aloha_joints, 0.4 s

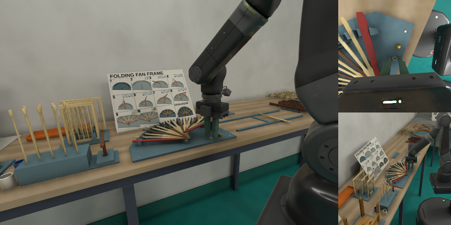R joints 0 20 113 0 47 94, 387 -65 22, 0 0 -100, -100 7 0, 21. Torso joints 334. Base. Camera 97 425 266, 70 -67 -27, -70 -71 -6
[-0.002, 0.345, 1.978, -0.005, 0.821, 1.647, 0.19, 0.334, 0.000, 0.000, 0.000]

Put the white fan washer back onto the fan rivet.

[-0.002, 0.351, 1.984, -0.005, 0.809, 1.647, 0.19, 0.334, 0.000, 0.000, 0.000]
